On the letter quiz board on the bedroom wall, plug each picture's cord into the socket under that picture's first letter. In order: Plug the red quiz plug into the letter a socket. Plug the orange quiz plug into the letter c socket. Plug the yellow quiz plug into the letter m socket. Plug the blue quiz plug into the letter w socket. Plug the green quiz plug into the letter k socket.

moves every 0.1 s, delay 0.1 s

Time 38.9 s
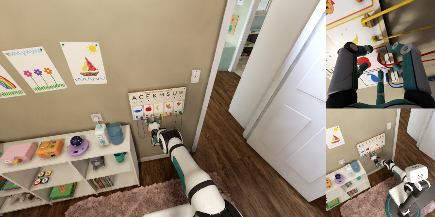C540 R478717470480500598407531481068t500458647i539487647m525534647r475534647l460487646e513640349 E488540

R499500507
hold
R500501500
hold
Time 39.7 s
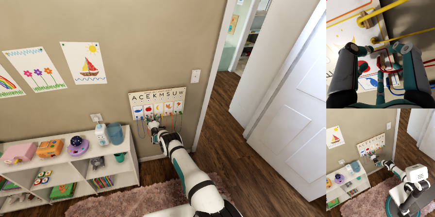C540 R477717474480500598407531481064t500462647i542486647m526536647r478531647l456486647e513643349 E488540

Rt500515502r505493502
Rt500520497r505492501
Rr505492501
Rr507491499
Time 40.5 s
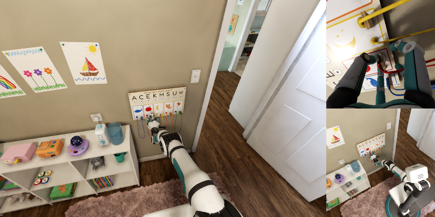C540 R478717474480500598407531481036t500487647i546485647m529540647r490513648l450484646e513643349 E488540

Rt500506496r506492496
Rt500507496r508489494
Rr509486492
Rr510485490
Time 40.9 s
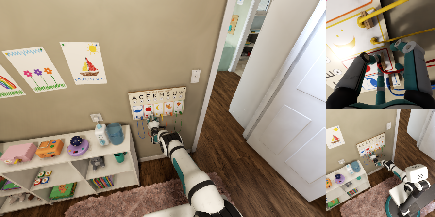C540 R477717474480500598407531481035t500487646i546485647m529540647r492512648l450484646e513643349 E488540

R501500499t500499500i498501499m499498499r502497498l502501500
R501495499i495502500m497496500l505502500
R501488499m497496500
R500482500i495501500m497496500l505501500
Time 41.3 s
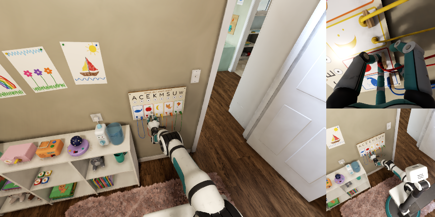C540 R478715474480500598407531481034t500485647i544486647m527537646r492512648l452485647e513642349 E488540

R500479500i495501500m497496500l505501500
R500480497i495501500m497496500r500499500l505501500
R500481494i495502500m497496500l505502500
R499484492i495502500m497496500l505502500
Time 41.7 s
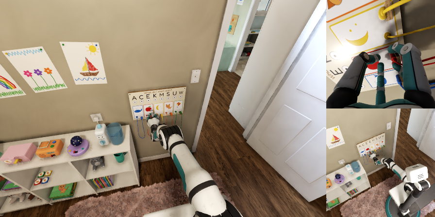C540 R477708474480500598407531481029t500486647i539487647m524534647r493510646l457486647e512632350 E488540

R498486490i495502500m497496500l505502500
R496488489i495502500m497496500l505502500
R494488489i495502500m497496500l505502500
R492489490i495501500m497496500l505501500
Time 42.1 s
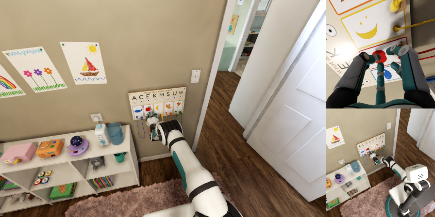C540 R476700469480500598407531481024t500486647i533490647m521528647r493510647l463488647e511623350 E488540

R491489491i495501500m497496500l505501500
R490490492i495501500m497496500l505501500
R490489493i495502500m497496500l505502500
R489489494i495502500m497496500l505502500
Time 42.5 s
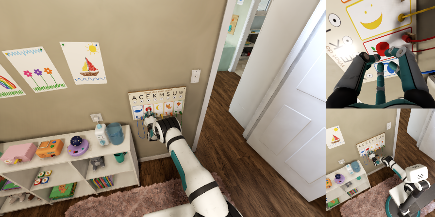C540 R472696466480500598407531481021t500486646i528491647m518525647r493510647l468489647e508617348 E488540

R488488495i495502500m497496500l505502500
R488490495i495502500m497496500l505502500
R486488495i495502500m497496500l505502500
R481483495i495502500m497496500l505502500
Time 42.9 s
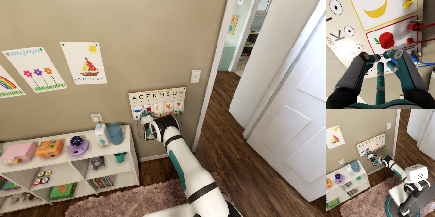C540 R466691463480500598407531481017t500486646i522493647m514520647r493510647l474492647e506612346 E488540

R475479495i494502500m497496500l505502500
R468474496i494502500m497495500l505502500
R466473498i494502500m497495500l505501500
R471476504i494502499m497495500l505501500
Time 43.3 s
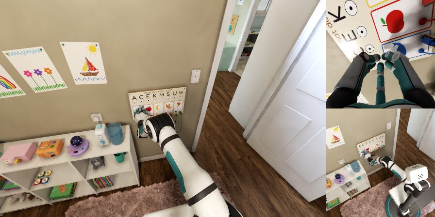C540 R454681462480500598407531481013t500486646i516495647m511515647r493510647l480494647e501607343 E488540

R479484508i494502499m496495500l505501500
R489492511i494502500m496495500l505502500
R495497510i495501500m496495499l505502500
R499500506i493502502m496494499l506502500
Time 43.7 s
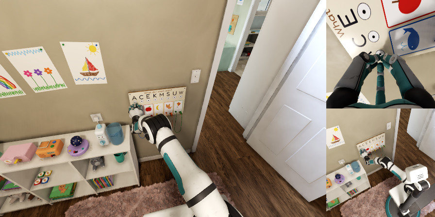C540 R446675465480500598407531481010t500486646i511497647m508511648r493509647l485495647e497607341 E488540

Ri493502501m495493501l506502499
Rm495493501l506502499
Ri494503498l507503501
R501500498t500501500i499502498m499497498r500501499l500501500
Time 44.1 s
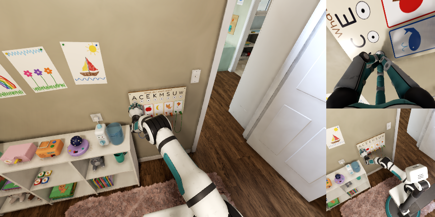C540 R446675466480500598407531481009t500485647i508496651m505509652r492510647l490496648e497608341 E488540

R502500492t500498500i509499496m505505496r498503499l494498498
R504500484t500495500i512498496m507508495r497506499l490497497
R507501474t500492500i517496498m511513497r495508500l487496499
R511506469t500489499i516496498m510512497r494509500l487496500
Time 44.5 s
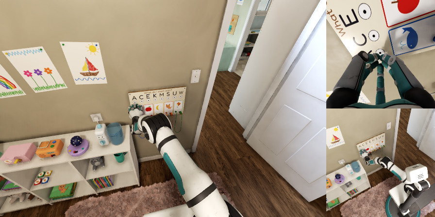C540 R447675462480500598407531481016t500482647i512496647m507511648r490514646l486495646e497605340 E488540

R519516473t500489499i514496499m509511499r493510500l487496500
R527528482t500488500i512496499m507510499r493510500l488496500
R532537492t500488500i512496500m507510500r492510500l488496500
R533542499t500488500i512496500m507510500r492510500l488496500
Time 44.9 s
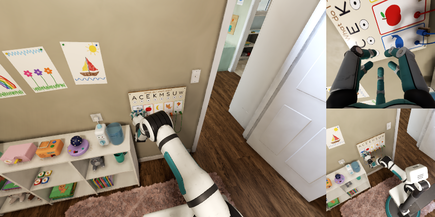C540 R456683452480500598407531481045t500469646i529491647m518524646r482525646l471490646e498601339 E488540

R534543504t500491500i509497500m506508500r494508500l491497500
R533543506i506498500
R533543508
R531542510
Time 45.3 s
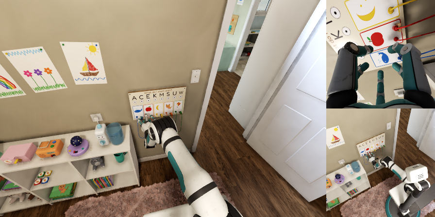C540 R468699453480500598407531481066t500458646i539487647m524533646r476533646l461487646e504614345 E488540

R527537514
R519529518
R508517523
R500507526
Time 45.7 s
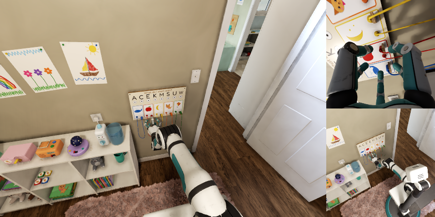C540 R479716461480500598407531481068t500458647i540487647m525534646r475534646l461487646e510630349 E488540

R496501525
R496500522
R497500518
R497500514
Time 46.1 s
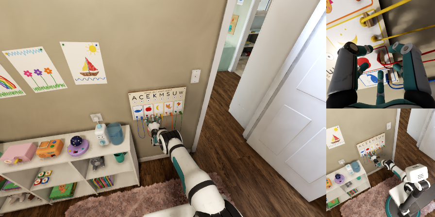C540 R478717471480500598407531481068t500458647i540487647m525534646r475534646l461487646e512640349 E488540

R499501508
hold
hold
R500499500
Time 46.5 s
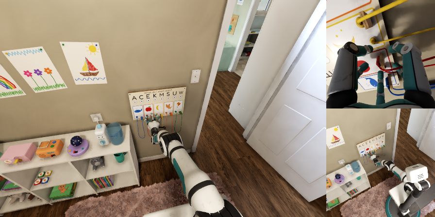C540 R477717474480500598407531481068t500458647i540487647m525534646r475534646l461487646e513644348 E488540

hold
hold
R499500500
hold
hold
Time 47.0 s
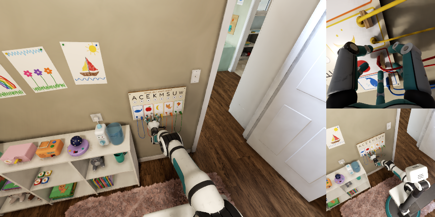C540 R477717474480500598407531481068t500458647i540487647m525534646r475534646l461487646e513643348 E488540

hold
R501501500
R501502500
hold
hold
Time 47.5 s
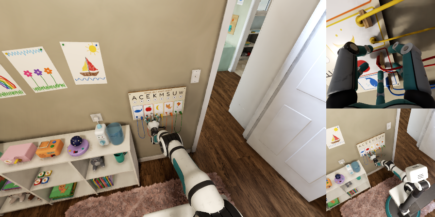C540 R477717474480500598407531481068t500458647i540487647m525534646r475534646l461487646e513644348 E488540

hold
Rt500517502i507498500m504506500r505493502l489497500
Rt500512504
Rt500512504r505493502
Rt500517499r505493501
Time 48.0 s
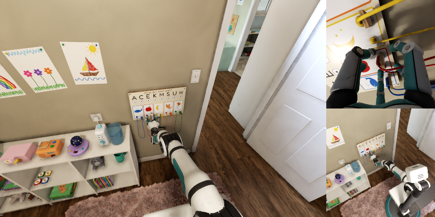C540 R477717474480500598407531481060t500469650i545486647m528538646r479529648l452485646e513644348 E488540

Rt500520496r505493501l498499500
Rr505493501
Rt500508498r506492501
Rt500509497r506492500
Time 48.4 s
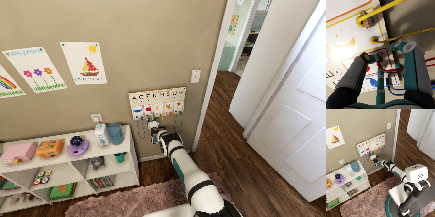C540 R477717474480500598407531481044t500486648i547485647m529540646r484522650l450484646e513644348 E488540

Rt500512495r507490498
Rt500515493r508490496
Rt500515492
Rt500515491r508489495
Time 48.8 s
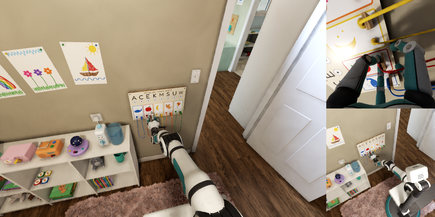C540 R478717475480500598407531481035t500490648i547485647m529540646r490514649l450484646e513644348 E488540

Rt500514490r508487494
R498502499
R498500499t500513489
R499497499
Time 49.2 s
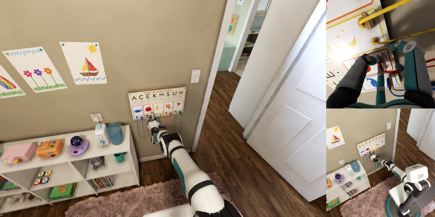C540 R478716475480500598407531481034t500490647i547485647m529540646r491514650l450484646e513644349 E488540

R499494498
R500493499
hold
R501499500
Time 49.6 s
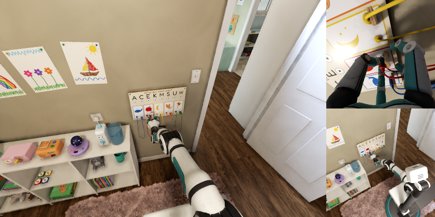C540 R477713475480500598407531481033t500495642i547485647m529540646r491517651l450484646e513640349 E488540

hold
hold
R500500500
hold
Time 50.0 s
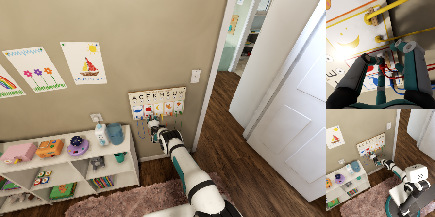C540 R477714474480500598407531481033t500495642i547485647m529540646r491517651l450484646e513640349 E488540

hold
hold
hold
hold
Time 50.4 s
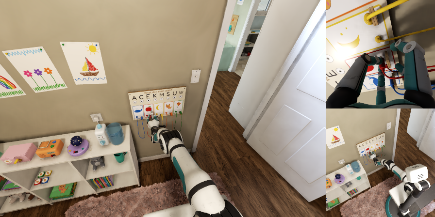C540 R477713474480500598407531481033t500495642i547485647m529540646r491517651l450484646e513640349 E488540

hold
hold
hold
hold
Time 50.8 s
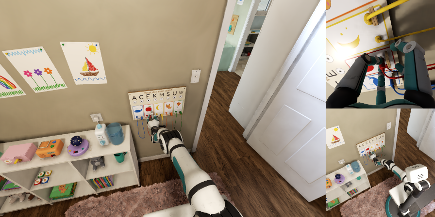C540 R477713474480500598407531481033t500495642i547485647m529540646r491517651l450484646e513640349 E488540

hold
hold
hold
hold
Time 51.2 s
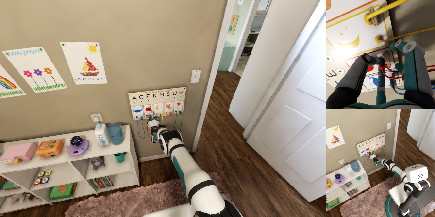C540 R477713474480500598407531481033t500495642i547485647m529540646r491517651l450484646e513640349 E488540

hold
hold
hold
R501496499
R501491499
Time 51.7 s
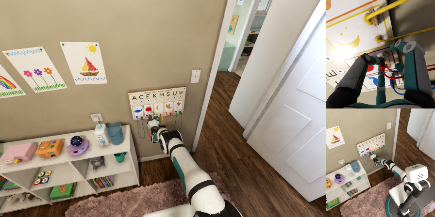C540 R477713474480500598407531481033t500495642i547485647m529540646r491517651l450484646e513640349 E488540

R500485498
R500483495
R500482492
R501484490
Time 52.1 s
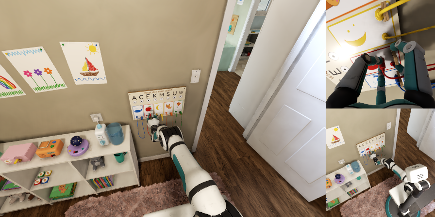C540 R477708473480500598407531481033t500495642i547485647m529540646r491517651l450484646e512632350 E488540

R501488490
R501492491
R500496495
hold
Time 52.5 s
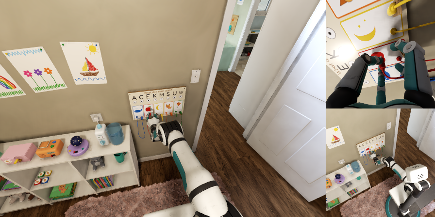C540 R478702469480500598407531481033t500495642i547485647m529540646r491517651l450484646e512623350 E488540

hold
hold
hold
hold
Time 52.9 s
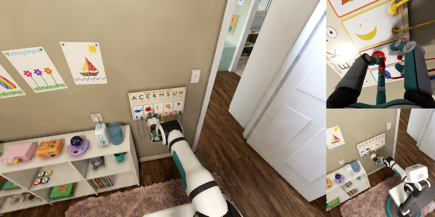C540 R477702469480500598407531481033t500495642i547485647m529540646r491517651l450484646e512623350 E488540

R501501499
hold
hold
hold
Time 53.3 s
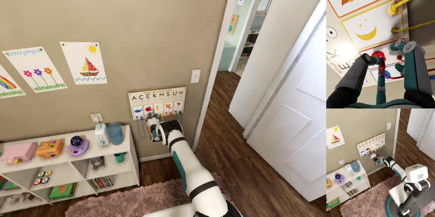C540 R478702469480500598407531481033t500495642i547485647m529540646r491517651l450484646e512623350 E488540

hold
Rt500494506i489503502m494492503l511504502
Rt500494507i492503503m495493503l508503503
Rt500495506i491503503m495493503l508503503
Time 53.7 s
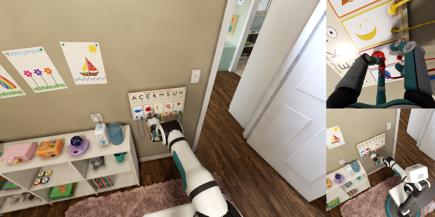C540 R478702469480500598407531481033t500493643i545485647m528539647r491516651l451484647e512623350 E488540

Rt500504500i491503502m493490500l509503502
Rt500513492i489503500m492489499l511503501
Rt500515490i487504499m492488498l513504500
Rt500514490i486504498m492488498l514504499
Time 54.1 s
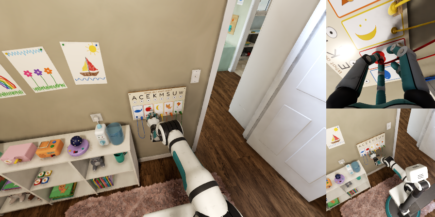C540 R478702469480500598407531481024t500485650i534489650m520528649r495510648l462488650e512623350 E488540

hold
hold
hold
hold
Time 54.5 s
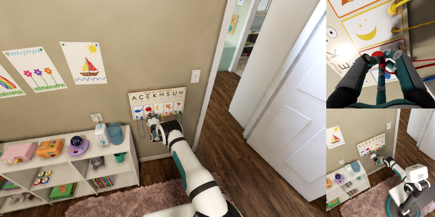C540 R478702469480500598407531481014t500492645i521493649m513517647r494514650l475492649e512623350 E488540

hold
hold
hold
hold
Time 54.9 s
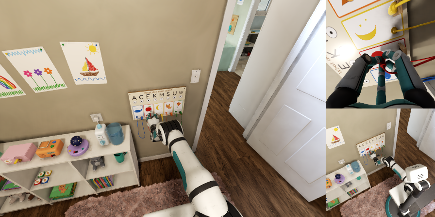C540 R478702469480500598407531481014t500492645i520493648m513517647r494514650l476492649e512623350 E488540

hold
hold
hold
hold
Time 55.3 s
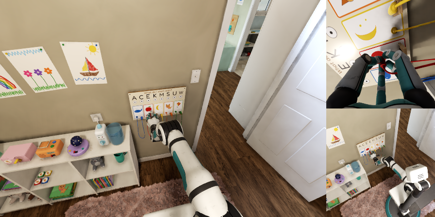C540 R478702469480500598407531481014t500492645i520493648m513517647r494514650l476492649e512623350 E488540

hold
hold
R500500499t500497501i496502498m499498499r502492496l506502497
R498497495t500497502i493503498m496496499r501493497l509503498
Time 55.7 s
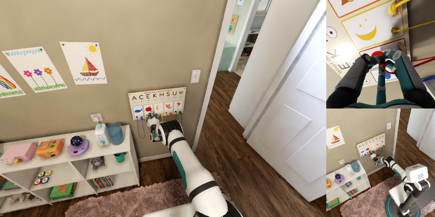C540 R478702469480500598407531481014t500492645i520493648m513517647r494514650l476492649e512623350 E488540

R493492491i492503498m496495499l509503498
R483483488l506502499
R473475488t500501499i499500499m500499500l506502499
R466469489i500500499l505502500
